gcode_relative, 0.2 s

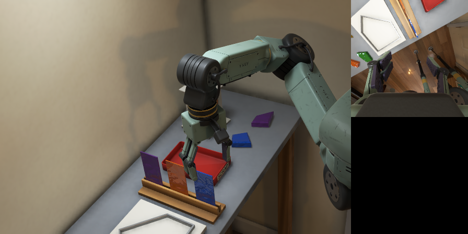R 493 185 232, 0 1 -100, -24 -97 -1, 83. Base. Camera -152 734 988, 65 -48 -59, -66 -74 -12

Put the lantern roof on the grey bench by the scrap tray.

G91 G1 X34.9 Y-30.6 Z11.7 A-0.4 B-0.2 C-6.9 S51.6
